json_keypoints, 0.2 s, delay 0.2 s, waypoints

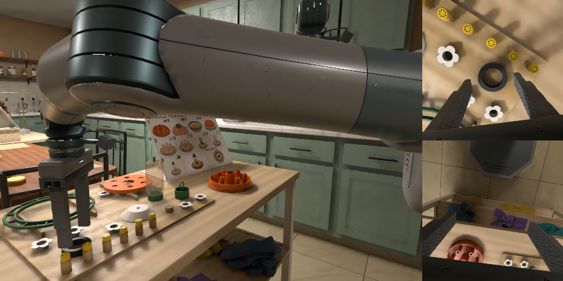R 362 -22 1108, 0 0 -100, 0 100 0, 128. L 697 461 873, 0 0 -100, -62 79 0, 74. Base. Camera 167 704 1154, 57 -80 -17, -82 -58 0
{"right": {"points": [361.8, -21.6, 1228.0, 361.5, -95.8, 1108.1, 361.7, 52.2, 1107.9]}, "left": {"points": [696.9, 460.9, 993.3, 667.9, 497.9, 873.3, 726.0, 424.0, 873.3]}, "base": [0.0, 0.0, 0.000]}

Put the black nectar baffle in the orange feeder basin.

{"right": {"points": [361.9, -21.9, 1227.5, 361.7, -96.0, 1107.6, 361.9, 52.0, 1107.5]}, "left": {"points": [696.4, 460.1, 963.6, 667.7, 497.2, 843.6, 725.9, 423.3, 843.7]}}
